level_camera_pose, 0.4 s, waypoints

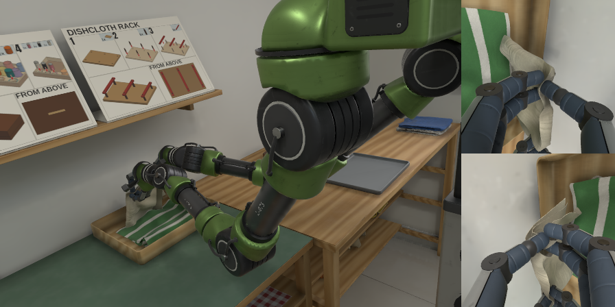R -313 488 1161, -54 68 49, 51 73 -45, 0, tips 0 4 143, 12 15 144, -12 13 147. L -380 500 1072, -55 68 49, -51 -73 45, 0, tips 0 11 142, 12 -2 144, -12 -1 145. Base. Camera 635, -4 35 94, 99 12 0
R422622540446568549551573455000t500500500i500500500m500500500 L405625518445568549449427545000t500500500i500500500m500500500 B500500500

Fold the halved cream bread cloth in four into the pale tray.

R427626536450574545555567451000t500511494i500500499m500483493 L410629514449574545445433549000t500490496i500507497m500510495 B500499500
